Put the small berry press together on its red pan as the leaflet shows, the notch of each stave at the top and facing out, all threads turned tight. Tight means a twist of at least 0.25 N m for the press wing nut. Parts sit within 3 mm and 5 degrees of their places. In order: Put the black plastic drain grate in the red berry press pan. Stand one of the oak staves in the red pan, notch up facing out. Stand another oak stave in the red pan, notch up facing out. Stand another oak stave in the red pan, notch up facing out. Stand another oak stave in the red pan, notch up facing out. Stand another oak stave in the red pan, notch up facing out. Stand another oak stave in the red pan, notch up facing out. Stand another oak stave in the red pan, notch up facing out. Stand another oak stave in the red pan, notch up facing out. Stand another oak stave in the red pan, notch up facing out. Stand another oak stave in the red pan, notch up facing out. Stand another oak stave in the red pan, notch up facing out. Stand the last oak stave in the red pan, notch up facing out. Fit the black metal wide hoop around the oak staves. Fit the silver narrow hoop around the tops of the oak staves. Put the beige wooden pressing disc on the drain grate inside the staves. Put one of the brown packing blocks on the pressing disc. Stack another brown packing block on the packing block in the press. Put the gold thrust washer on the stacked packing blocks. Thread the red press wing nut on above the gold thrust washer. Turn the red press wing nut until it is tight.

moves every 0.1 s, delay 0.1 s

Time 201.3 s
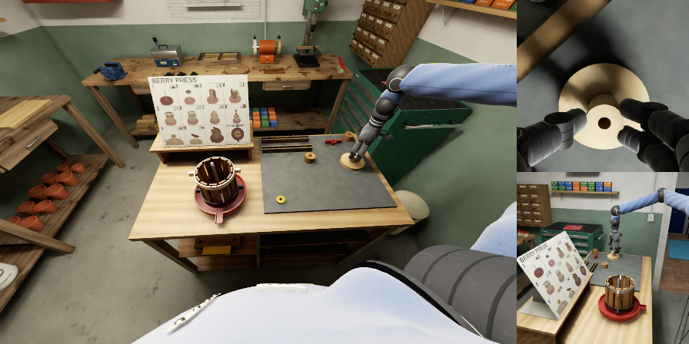C550 R620647403500600501436500423031t500472677i515526679m485526679e671527313 E490550

Rt500508496i500496497m500495497
Rt500511496i500493497m500493497
R498491499t500511497i500491498m500491498
R496478498t500511497
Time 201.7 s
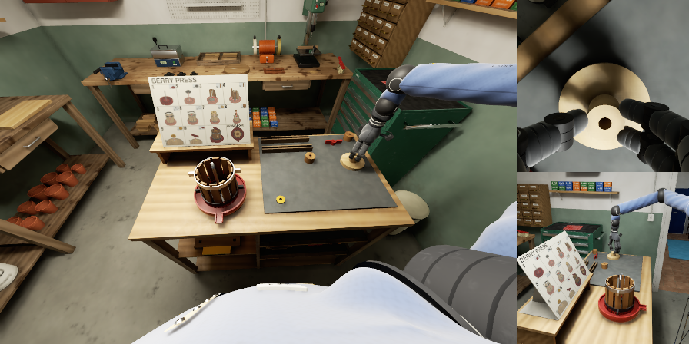C550 R620646403500600500436500423029t500474675i515525677m485526677e671527313 E490550

R485468494m500491498
R467465489i500491497m500490497
R451469486t500511497
R442475484
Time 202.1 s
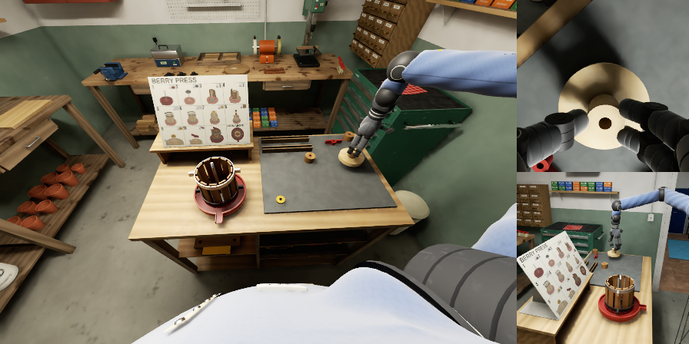C550 R611635400500600501436501423028t500474676i515525677m485525678e671524312 E490550

R439480482e482484522
R440480482e480482523
R440479482e478482524
R440481481e476483525
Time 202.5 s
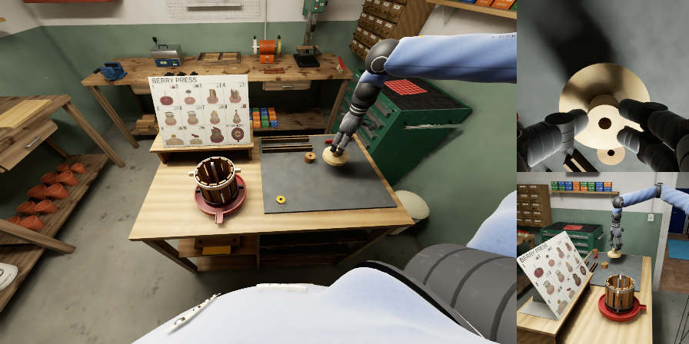C550 R586626393501600501436501423028t500474676i515524677m485525678e664517321 E490550

R440481481e473482526
R439480481499500501500e472482526
R439480482e469482527
R438480482e466481527
